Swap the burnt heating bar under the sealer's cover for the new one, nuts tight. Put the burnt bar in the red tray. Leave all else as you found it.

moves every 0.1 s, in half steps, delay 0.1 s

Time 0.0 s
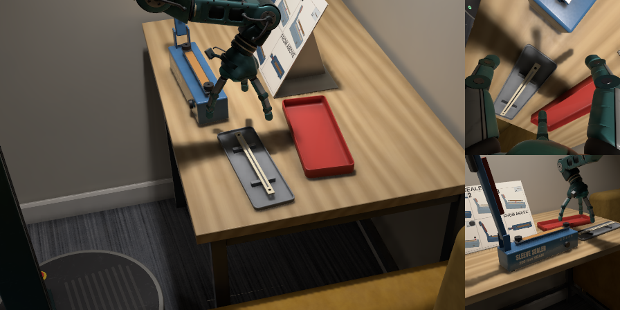C537 R495735610500600500592500539148t500416653i573542653m427542653e450653608

hold
B505500504
B518500514
B534501527
R507504505 B547502538
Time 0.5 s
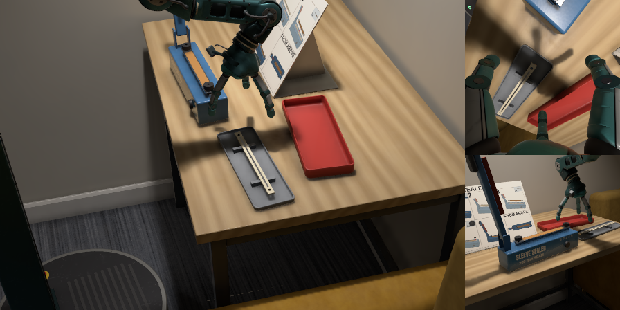C537 R497734614501600501591499541148t500416653i573542653m427542653e453653610

B553502543
R506506508 B551502539
B541501532
B525501520
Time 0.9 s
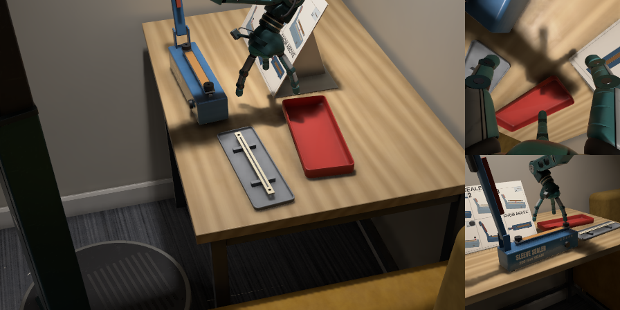C537 R514736640499600500586501551148t500416653i573542653m427542653e468653629

hold
R493492490
hold
R501500497
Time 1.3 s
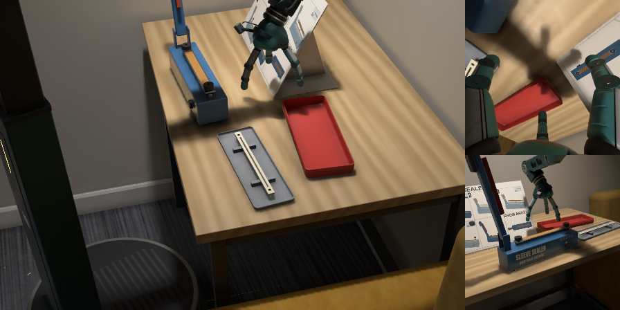C537 R515735644500600500585500553148t500416653i573542653m427542653e472653635

hold
hold
R501500502
hold
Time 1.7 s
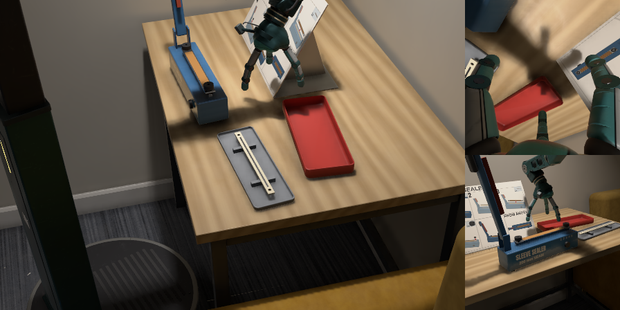C537 R516735644500600500585500553148t500416653i573542653m427542653e472653635

hold
hold
R503504501500492500500t500502500i498499500m502499500
R503506501500484500500t500508500i493496500m507496500
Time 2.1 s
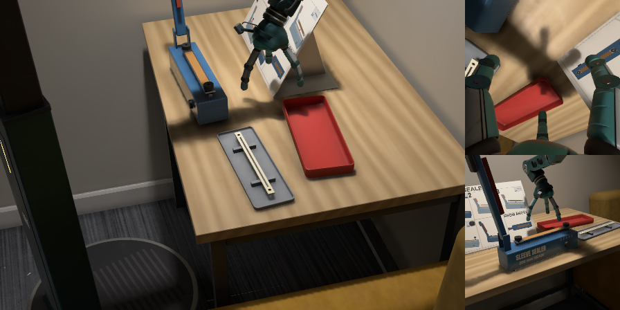C537 R515735644500600500585500553148t500416653i573542653m427542653e472653635

R501506502501474497500t500512500i490494500m510494500
R499506498501468497500t500511500i490494500m510494500
R496508497499462498500t500508500i491495500m509495500
R499506498500462500500t500505500i491495500m509495500
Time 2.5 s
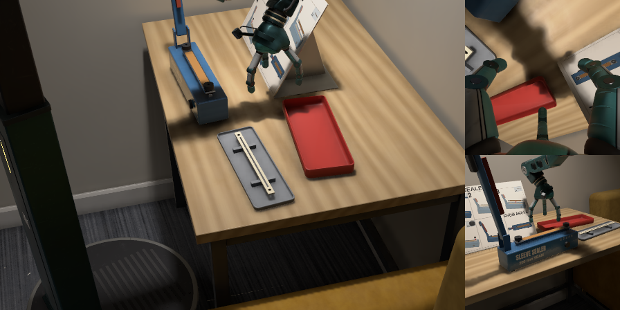C537 R516736644501600501573499568126t500428653i562536653m438536653e470656635

R499504498500462500500t500505500i491495500m509495500
R499502498498462501500t500506500i491495500m509495500
R495500498498460501500t500507500i491495500m509495500
R490498498498460501500t500508500i490494500m510494500
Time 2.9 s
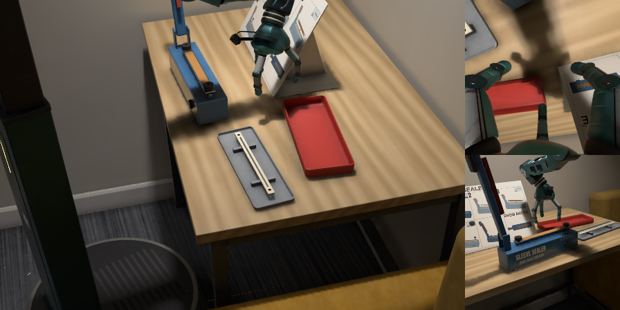C537 R516737644500600500552500586106t500435653i552530653m448530653e466660636

R487494495496462502500t500508500i490494500m510494500
R487492495497462504500t500508500i490494500m510494500
R485490496497462504500t500508500i490494500m510494500
R479490494499462503500t500508500i489494500m511494500
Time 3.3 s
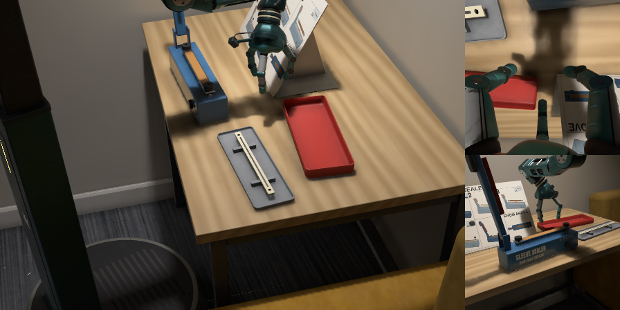C537 R513736643498600499526501597082t500445653i540523653m460523653e459667635

R475488494499462503500t500509500i495497500m505497500
R470484493499462503500t500512500i495497500m505497500
R466482494498462501500t500512500
R463482493500462500500t500504499i493496498m507496498
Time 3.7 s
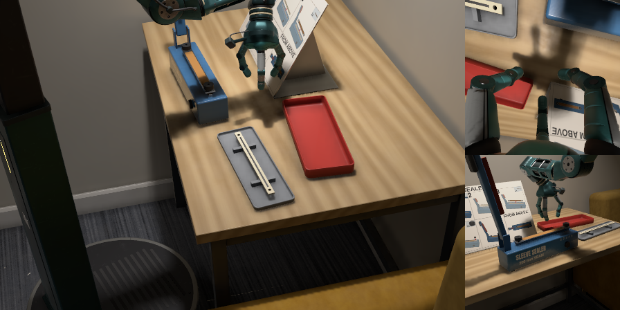C537 R508733641497600498499502600062t500457653i533519653m467519653e450674633

R461484493500460500500t500517495i476486490m524486490
R458484492503462501500t500502499i498499499m502499499
R458486492502462499500t500514497i489494496m511494496
R459486493502462499500t500495503i513507505m487507505
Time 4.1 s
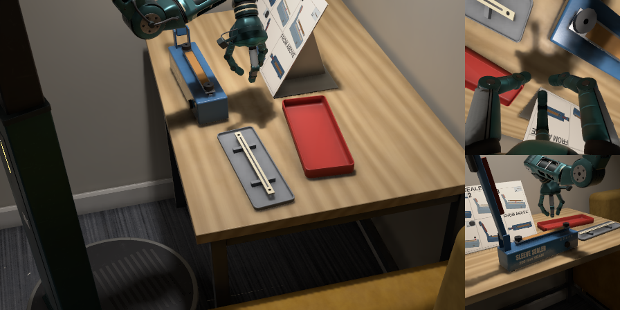C537 R499729640498600498472501596035t500468651i520511649m480511649e439681630

R461486493499460498500t500497502
R461486493499460498500
R462488492499462498500i505503501m495503501
R463488493500462500500t500499500
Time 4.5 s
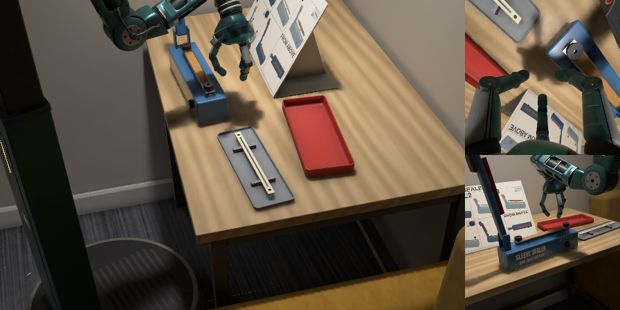C537 R491726639500600497446502584051t500466653i529517653m471517653e427686625

R463488493498462501500
R463486493498462501500
R463486493498462501500
R465484493498462501500
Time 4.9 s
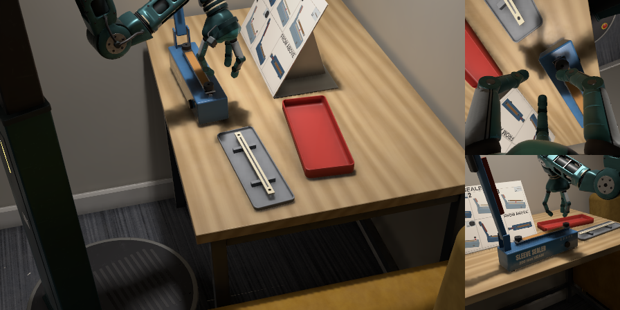C537 R484723637501600497425503567054t500465653i530518653m470518653e418688620

R463484493498462501500
R465484493498464501500
R471486494499470503500
R480490496499480503500
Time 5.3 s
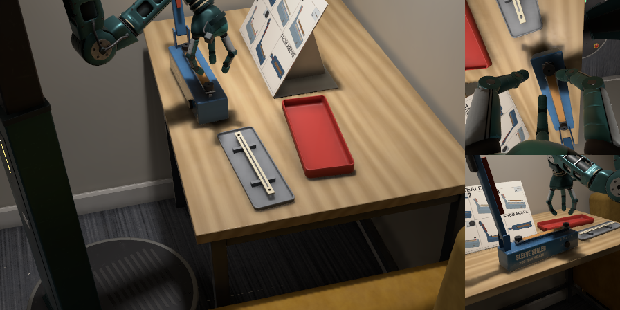C537 R477720636501600495411503545054t500465653i531518653m469518653e409689615

R490494498
hold
R500500500500500500500
hold
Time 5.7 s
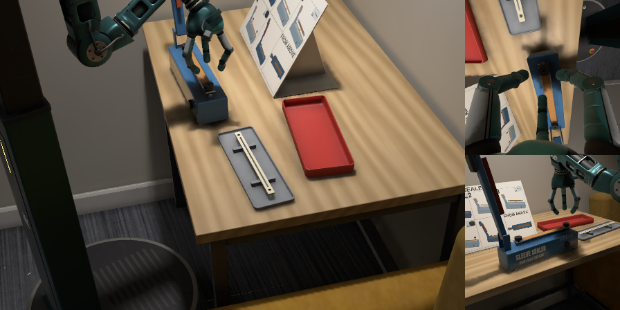C537 R475719635501600495408503539054t500465653i531518653m469518653e407690614

R499502498
R499510489
R499522476
R499536467
R499544467
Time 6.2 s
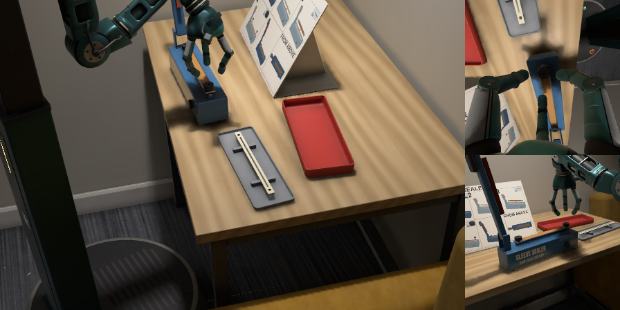C537 R475721633501600495408503539054t500465653i531518653m469518653e405690613

R498544479
R500536491
R499522498
R500508500
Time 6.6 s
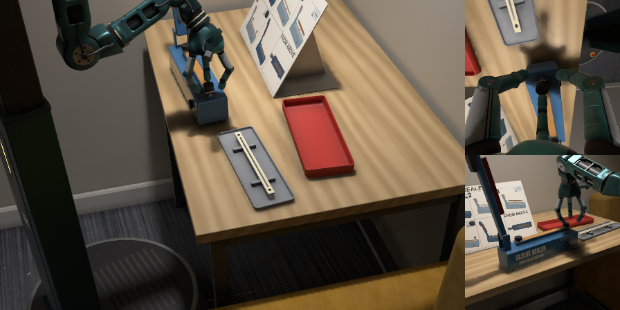C537 R474730629501600495408502539054t500465653i531518653m470518652e400689611

R499506498498500501500
hold
R500504500
R503500510498498501500m498501502
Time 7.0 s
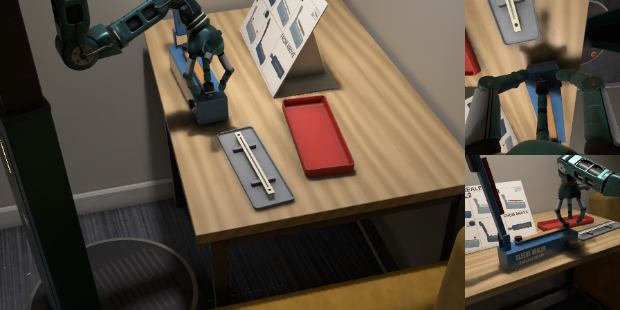C537 R474730629501600496408503539053t500465653i531518653m470517652e400689611

R505496520
R508504521
R508514512m499501500
R505514493m500500499
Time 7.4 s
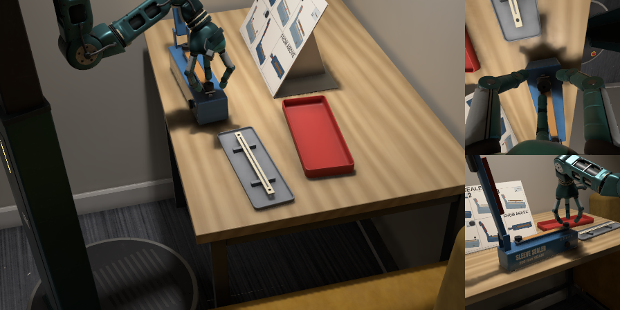C537 R475730632501600495408502538054t500465653i531518653m469518653e402690611

R500508478
R489502478
R482500486m502499500
R476500487m505497499
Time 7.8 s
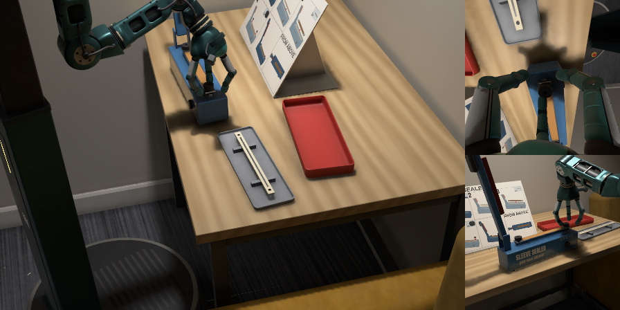C537 R476732629501600495408503538057t500465653i531518653m465520653e401689611

R476500483m507496499
R480500478m509495499
R487500478m510494498
R484498486m511494498
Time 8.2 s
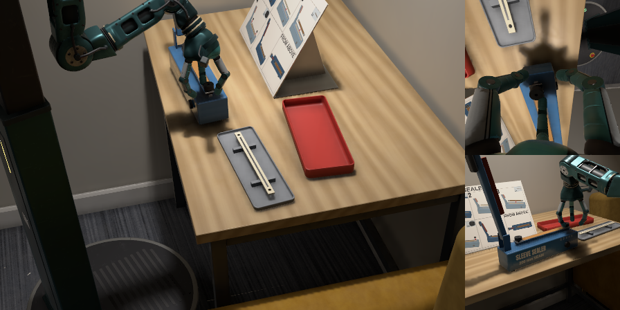C537 R471732627501600495408503538058t500465653i531518653m464521653e396689609

R483498502m511494497
R493496526
R509498540m498501500
R533500535m495503501
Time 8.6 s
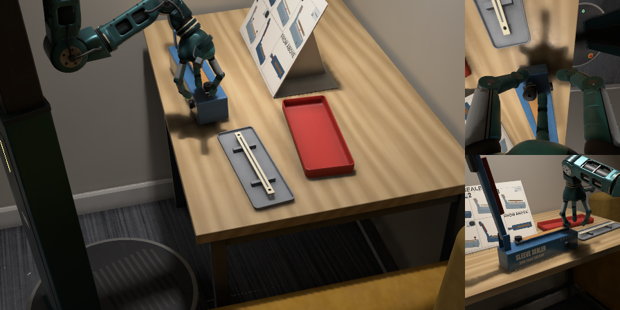C537 R468731627501600495408503538050t500465653i531518653m475515651e394689607

R547502519
R538502495m497502501
R514502478
R491502478
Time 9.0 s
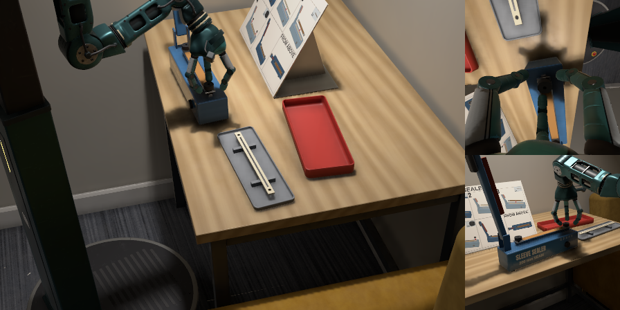C537 R476732632501600495408502538053t500465653i531518653m470517652e402689611

R480500486
R473502486m505497499
R476502483
R482500478m508496499
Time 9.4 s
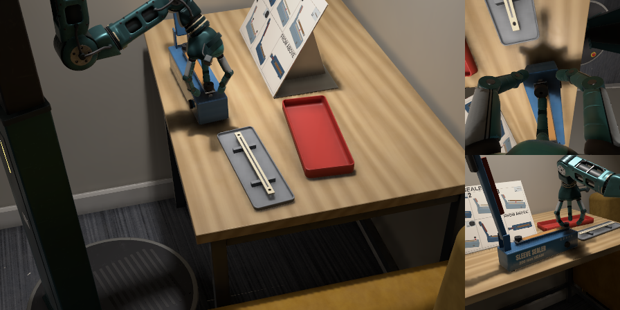C537 R473732629501600496408503538058t500465653i531518653m464521653e399689610

R489500477m509495499
R484498486m510494498
R483498502m511494498
R492496524m508495498
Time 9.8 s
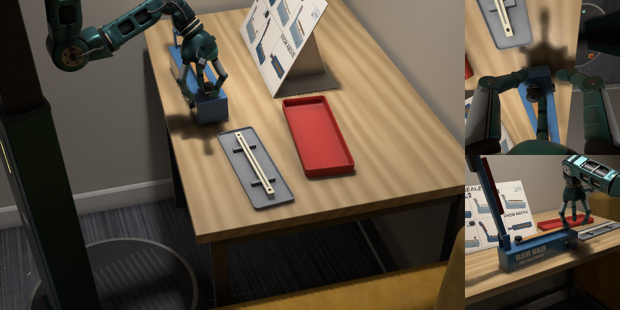C537 R470732625501600495408502538055t500465653i531518653m468519653e395689608

R508498539m499501500
R533500535m496502501
R548502521m495503501
R538502497
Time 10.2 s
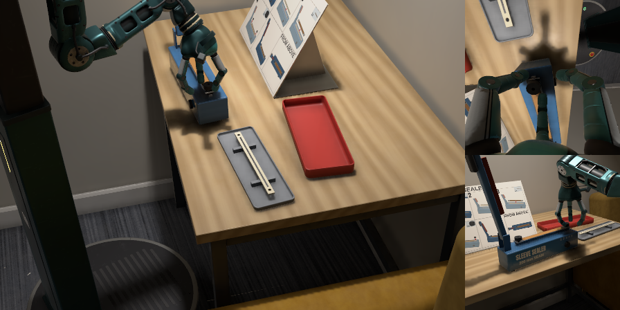C537 R471731631501600495408503538051t500465653i531518653m473516652e399689609

R514502478
R491502478
R480500486
R473502486m505497499
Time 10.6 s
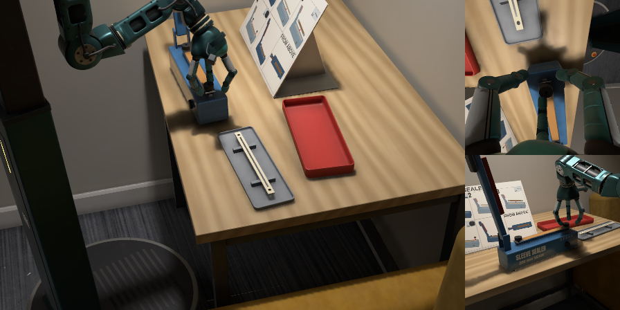C537 R476732629501600496408502538057t500465653i531518653m465520653e401689611

R474502484
R482500478m508495499
R487500478m509495498
R484498486m510494498
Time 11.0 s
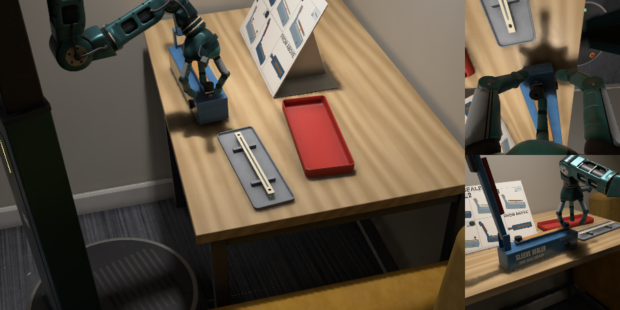C537 R471732627501600495408502538058t500465653i531518653m464521653e396689609

R483498502m511493498
R492496524m508495498
R508498539m499500500
R534500537m496502501
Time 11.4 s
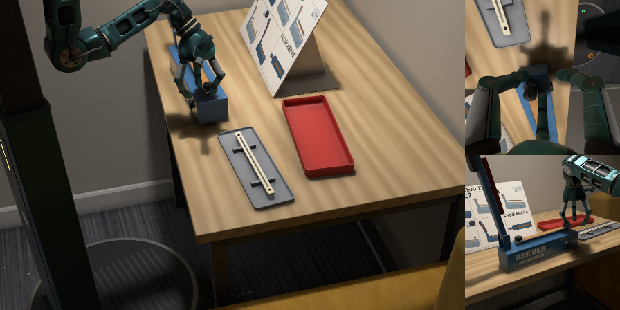C537 R469731627501600495408503538050t500465653i531518653m474515652e395689608

R548502521m495503501
R538502495
R514502478
R489502478
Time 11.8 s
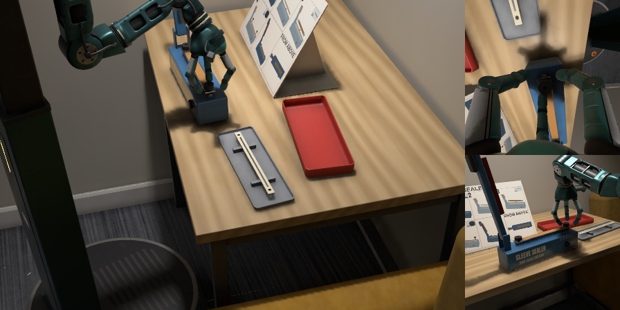C537 R476732632500600495408502538053t500465653i531518653m470517652e402689611

R480500486
R473502486
R476502483m507496499
R482502478m508495499
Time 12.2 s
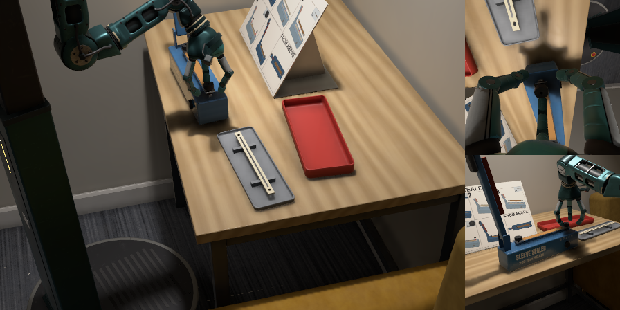C537 R473732629501600496408503538058t500465653i531518653m464521653e399689610

R487500478m509495499
R484498486m510494499
R482498500m511494498
R492496524
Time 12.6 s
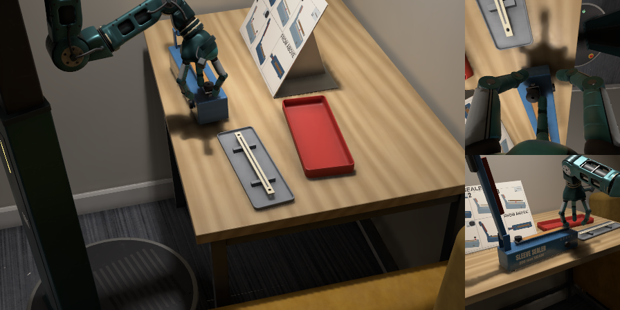C537 R470732625501600495408502538055t500465653i531518653m468518653e394689608

R509496540m499501500
R534500537m496502501
R549502523
R538502508
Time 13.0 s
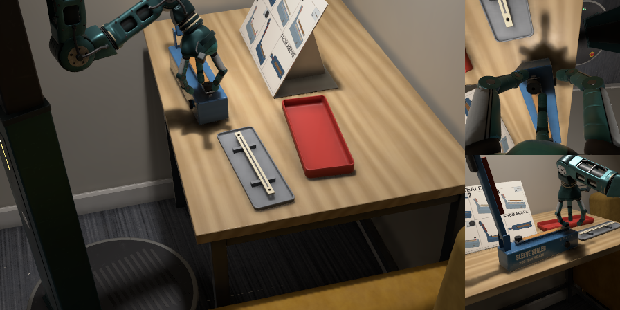C537 R471731631501600495408503538052t500465653i531518653m472516652e399689609

R516500501m498501500
hold
hold
hold
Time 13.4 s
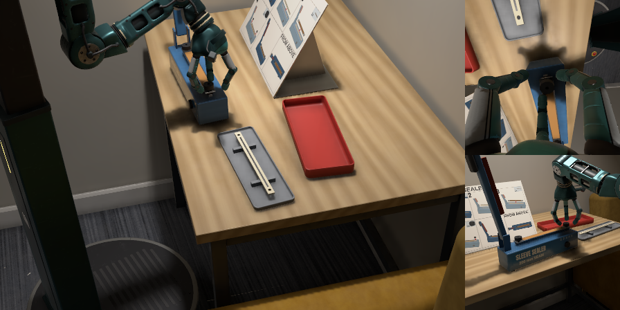C537 R476731632500600495408502538054t500465653i531518653m470518653e403690612

hold
R500502487
R498502474
R490502476
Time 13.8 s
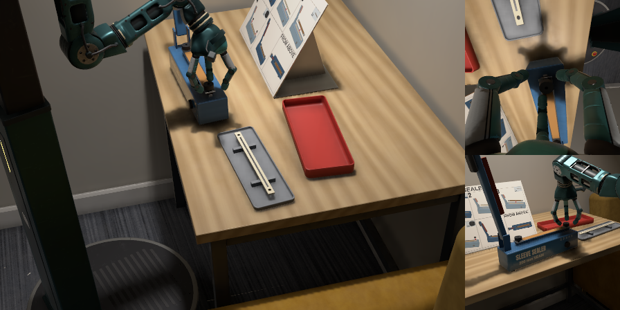C537 R476732632501600495408503538054t500465653i531518653m469518653e402689611

R481500485
R476502487m506497499
R476500483m508495499
R482502478m509495499
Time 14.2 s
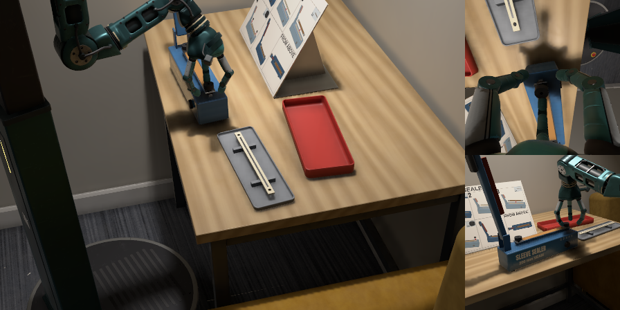C537 R474731629501600496408503538059t500465653i531518653m463521653e399689610

R486502476m510494498
R485500487m512493498
R483498502m512493497
R493496526
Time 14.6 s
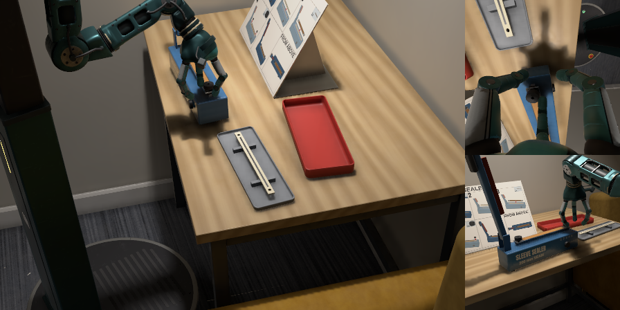C537 R470732625501600495408502538054t500465653i531518653m469518653e394689608

R508496539m498501500
R533500535m495503502
R547502519
R538502497m497502501
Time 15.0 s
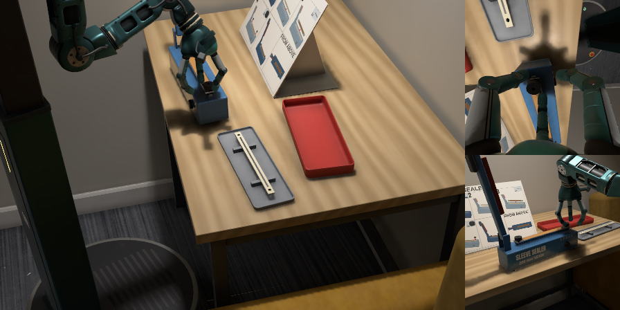C537 R471731631501600495408503538051t500465653i531518653m473516652e399689609

R514502480
R491502478
R479500484
R473502486
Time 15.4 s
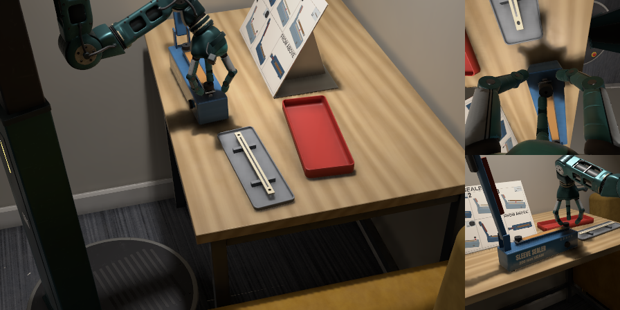C537 R476731629501600496408502538057t500465653i531518653m465520653e401689611

R476502483m507496499
R482502478m508495498
R489500477m510495498
R484498486m511494498
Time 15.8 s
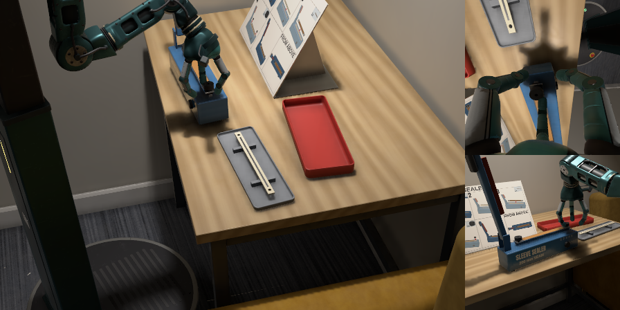C537 R471732627501600495408502538058t500465653i531518653m464521653e396689609

R482498500m512493497
R492496524
R509496540m499500500
R534500537m496503502
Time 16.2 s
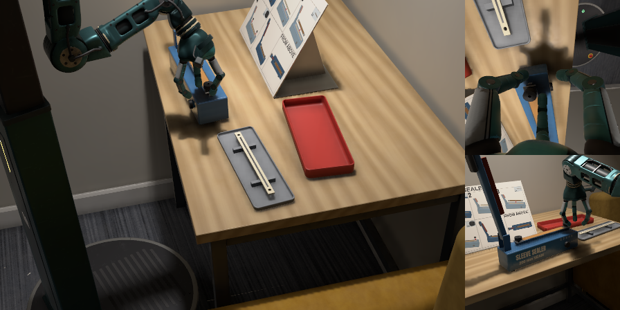C537 R469731627501600495408503538050t500465653i531518653m475515651e394689608

R547504519m495503502
R538502495
R514502478
R491500478
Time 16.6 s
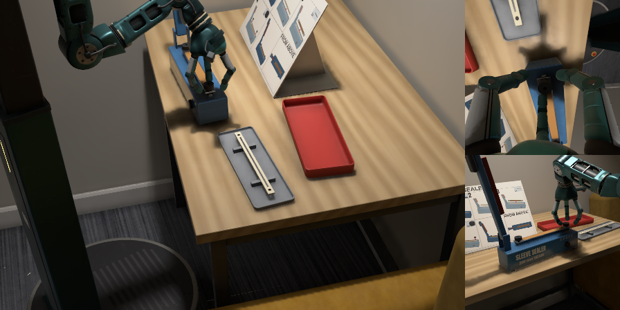C537 R476731631500600495408502538053t500465653i531518653m470517653e402689611

R480500486
R473502486m505497499
R476502483m507496498
R482502478m508495498
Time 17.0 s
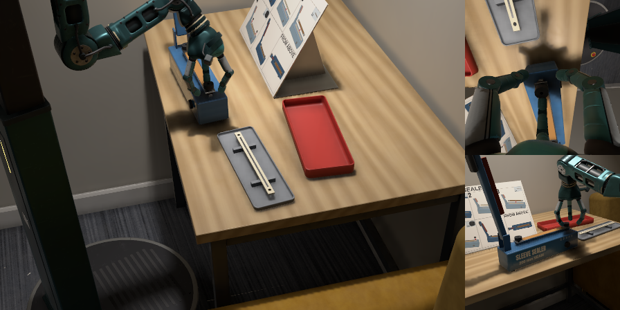C537 R474731629501600496408503538058t500465653i531518653m464521654e399689610

R486500476m510494498
R484498486m511494497
R482498500m512493497
R492496524m509495498
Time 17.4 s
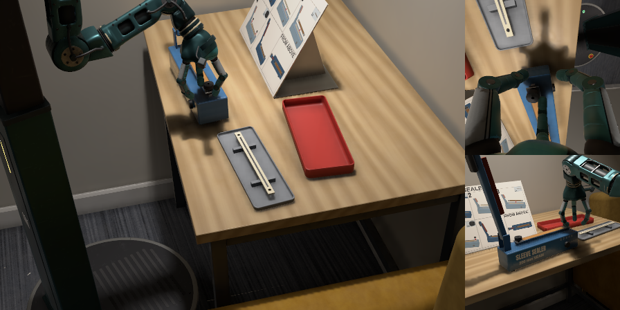C537 R470731625501600495408502538055t500465653i531518653m468519653e395689608

R509496540m499501501
R534500537m496503502
R547504519
R538502495m497502501
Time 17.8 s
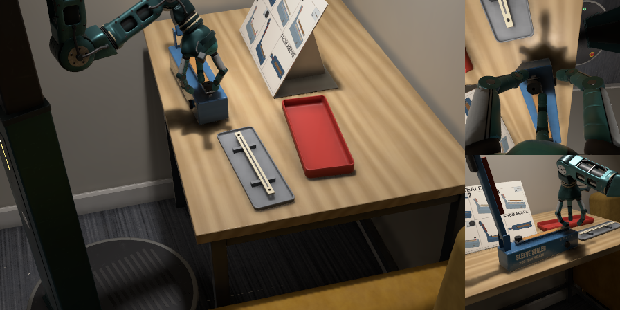C537 R471731631501600495408503538051t500465653i531518653m473516652e399689609

R514502478
R491500478
R480500486
R473502486m505497499
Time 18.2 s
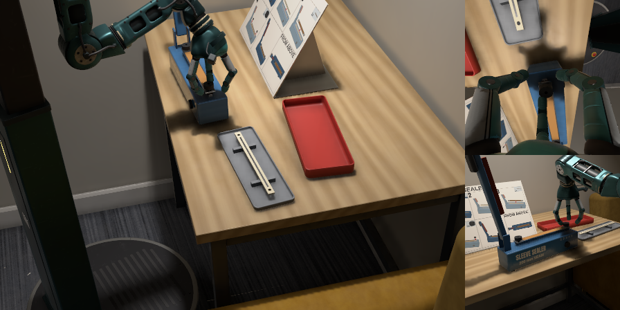C537 R476731629501600496408502538057t500465653i531518653m465520654e401689611

R476502483m507496498
R482502478m509495498
R486500476m510494497
R484498486m511493497
